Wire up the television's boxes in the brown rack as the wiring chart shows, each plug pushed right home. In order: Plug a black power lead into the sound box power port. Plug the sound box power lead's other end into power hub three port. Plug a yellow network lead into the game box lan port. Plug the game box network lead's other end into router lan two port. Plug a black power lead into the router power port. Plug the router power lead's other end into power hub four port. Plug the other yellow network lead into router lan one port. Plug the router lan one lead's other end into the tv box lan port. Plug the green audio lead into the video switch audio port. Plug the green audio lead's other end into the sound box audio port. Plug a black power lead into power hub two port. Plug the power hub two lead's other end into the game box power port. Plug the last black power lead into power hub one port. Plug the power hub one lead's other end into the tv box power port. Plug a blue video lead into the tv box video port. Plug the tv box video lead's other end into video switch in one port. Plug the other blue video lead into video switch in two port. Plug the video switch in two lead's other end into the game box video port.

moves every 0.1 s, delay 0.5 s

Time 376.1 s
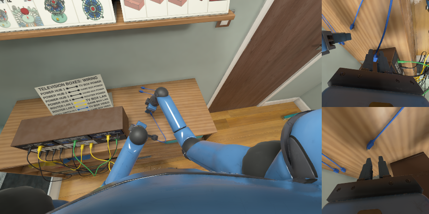C559 R475695358459591509479500402021e534647281 L464680319480585549450534420017e438654224

R500500500
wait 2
R501500501500506500505
R502501503500512500500
R502503503501515500500
R501504503500515500500
R502504503500515500500
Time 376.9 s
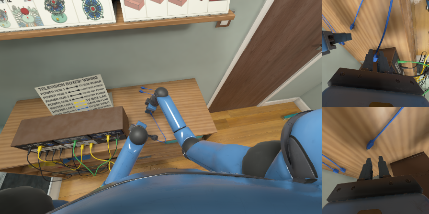C559 R474695358459591509479500402021e534647281 L464680319480585549450534420017e438654224

R502504504500515500500
R502505503500515500500
R502505503501514500500
R502505503501514500500
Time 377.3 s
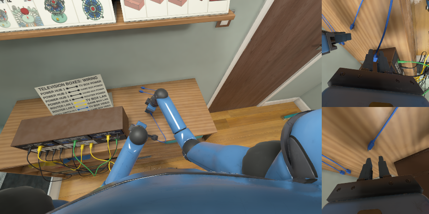C559 R475696359461591516462500408026e534648279 L464680319480585549450534420017e438654224

R502505503500515500500
R502506503500515500500
R502508503500513500500
R502515501500508500500
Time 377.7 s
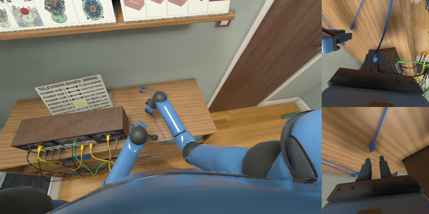C559 R476698361466591524442500419026e535649276 L464680319480585549450534420017e439654224

R501520500500503500500
R500517500
R500509500
R500503500
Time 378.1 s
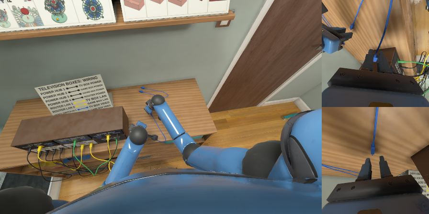C559 R477700362472591532425500433026e534650275 L464680319480585549450534420017e438654224

hold
hold
R500500500500500500474
hold
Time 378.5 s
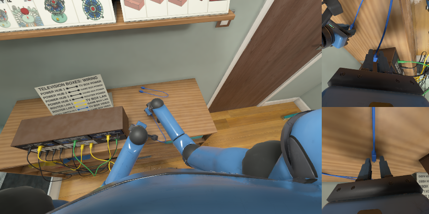C559 R477708363474591533422500437026e534650275 L464680319480585549450534420017e438654224

hold
hold
hold
hold
hold
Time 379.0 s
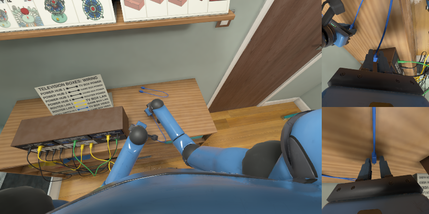C559 R477708363473591533422500437026e534650275 L464680319480585549450534420017e439654224

hold
R501489498500502501500 L499492500499504501500
R502478497500504501500 L498484499498509503500
R504467494500506502500 L496477498497513504500
R506459491500507503500 L494472498497516506500
R508454486500509503500 L490471497496518507500
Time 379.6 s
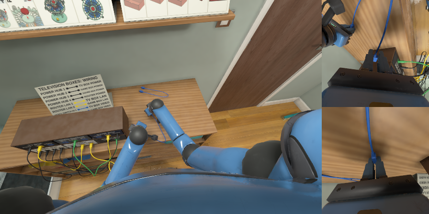C559 R477708363473591533422500437010e534650275 L464680319480585549450534420017e439654224

R508452481500511503500 L486474497496520508500
R508453477500512504500 L482478499496521508500
R509456475500513505500 L478482499497521509500
R510460472500514505500 L475487499498520509500
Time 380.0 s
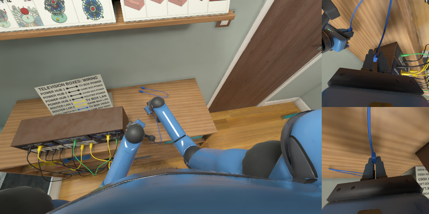C559 R479695360473590536417498444010e536651271 L462671319484586549434528430017e440654225

R510463471500514505500 L474491500498518509500
R510468473500512505500 L476493500499516508500
R509474477500511504500 L480494500499513507500
R507481482499509504500 L484496499499510506500
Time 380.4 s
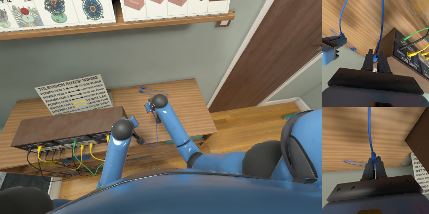C559 R482674350474588541409492459010e539653265 L454661318489587548413515453017e441654226

R506487486499506503500 L488497499500507504500
R504492493500503502500 L493499500500504502500
R501497498
hold
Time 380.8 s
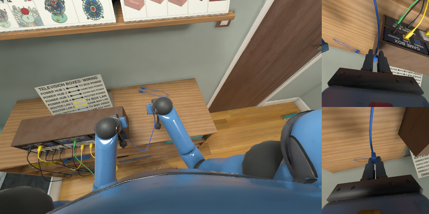C559 R487660339476586546404486477010e542654259 L444658318491587549403504476017e442654225

hold
hold
B499503500
B498509500
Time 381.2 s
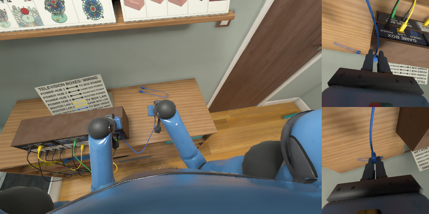C559 R488656335476585547403482483010e543654258 L441657318492587549401500483017e443654225

B497515500
B495521500
B493526500
B492531500
B492536501
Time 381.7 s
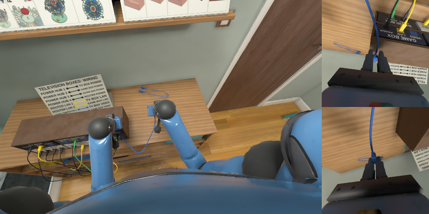C559 R488656335476585547403482483010e542654257 L440657318491587549401500483017e441654225

B491540501
B489544500
B488547500
B488549500
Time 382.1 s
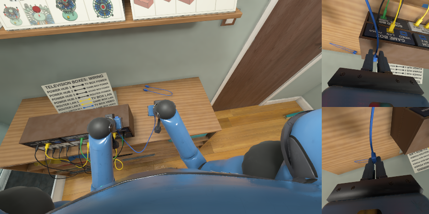C559 R488656335476585547403482483010e543654258 L441657318492587549401500483017e442654225

B488550501
B488551501
B488551500
B488551500
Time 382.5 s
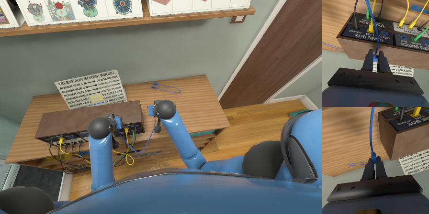C559 R488656335476585547403482483010e543654257 L440657318492587549401500483017e442654225

B488549500
B489547500
B489544501
B490541501
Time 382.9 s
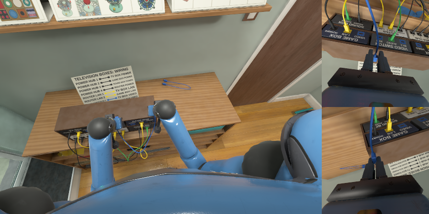C559 R488656335476585547403482483010e543654258 L441657318492587549401500483017e443654225

B491537500
B492532500
B493527500
B495522500
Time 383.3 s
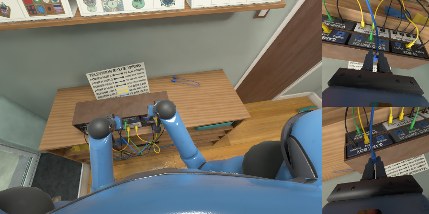C559 R489656335476585547403482483010e543654258 L441657318492587549401500483017e443654225

B496517500
B498511500
hold
hold
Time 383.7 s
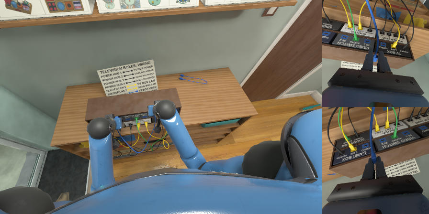C559 R489656335476585547403482483010e544654258 L441657318492587549401500483017e443654225

hold
hold
hold
hold
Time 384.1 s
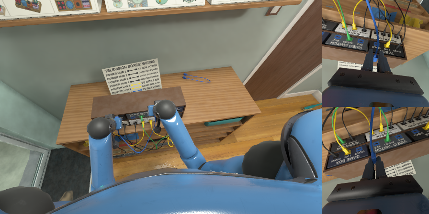C559 R489656335476585547403483483010e544654258 L441657318492587549401500483017e443654225

hold
hold
hold
R496502499500499505500 L500508499499500500500
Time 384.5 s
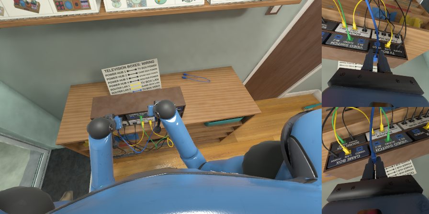C559 R488656335476585547403482483010e542654258 L440657318492587549401500483017e442654225

R489504496500497510500 L498517497497500500500
R483506493500496514500 L496525495496500500500
R479506492500496518500 L496530496496500499500
R475506490500497521500 L496532501497500499500
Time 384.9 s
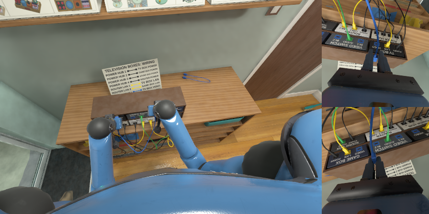C559 R488656335476585547403482483010e543654258 L441657318492587549401500483017e443654225

R472505489499497523500 L497531506497501500500
R472504490498497521500 L497526511
R476503491498498518500 L497521513
R482502492498499515500 L497515512
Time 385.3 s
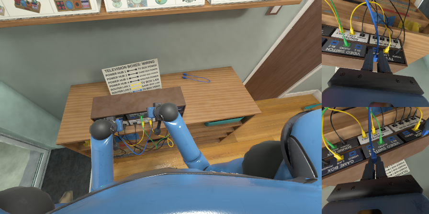C559 R482659333457579545410463478010e548654252 L439668317492589544401500483017e443654221

R488501494499500511500 L498510509
R494500497 L499505504
R498500499500500502500 L500501501
hold
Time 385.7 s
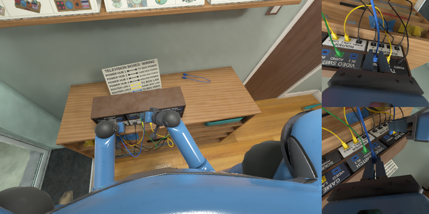C559 R470661329434563541425438477010e553654245 L438680321493591542401499484017e443654221

R500500500
hold
L499500502499499499500
L499500504
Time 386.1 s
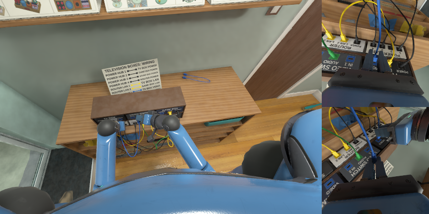C559 R467661327428556541432430477010e555654243 L437683323493590542401499484017e443654222

L499500505
L499500504
L499500504
L499500505
L499500506
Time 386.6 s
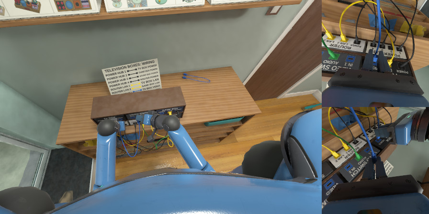C559 R467661327428556541432430477010e555654243 L437683324493591541401500483017e443654224

L499500507
L499500508
L499500509
hold
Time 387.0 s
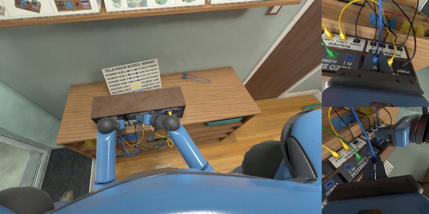C559 R467661327428556541432430477010e555654243 L437683325493591541401500483017e443654226

hold
L499500502501500500515
L500500500501500500513
L500500499
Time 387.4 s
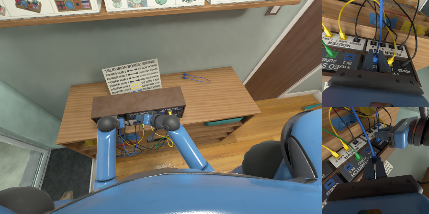C559 R467661327428556541432430477010e555654243 L437683327493591540401500483017e443654228

hold
L500500498
L500498497
L501490494
